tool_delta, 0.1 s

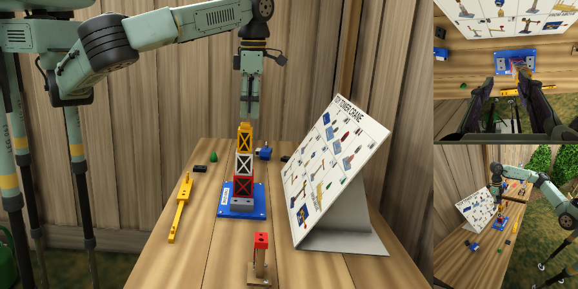R 90 189 879, 0 100 0, -17 0 -98, 48. Base. Camera 1173, 0 31 95, 100 -1 0

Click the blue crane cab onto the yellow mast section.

R508445515499500504505
